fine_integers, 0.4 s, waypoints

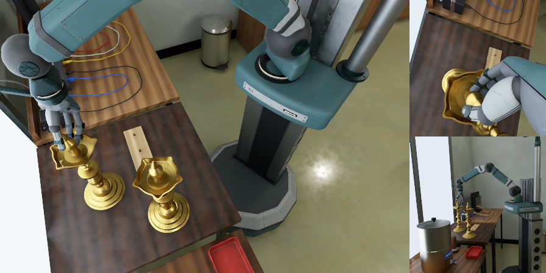R 608 -261 300, 49 34 -80, -66 -45 -60, 25, tips 17 27 124, 22 66 125, 4 68 125. Base. Camera 670 218 855, -43 -35 -83, -64 77 1
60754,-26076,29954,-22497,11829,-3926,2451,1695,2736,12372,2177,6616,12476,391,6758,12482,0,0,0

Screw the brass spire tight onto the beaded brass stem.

60543,-25812,29969,-16630,20650,-6935,961,1621,3119,12291,2118,6280,12401,390,6565,12386,-8,0,-3
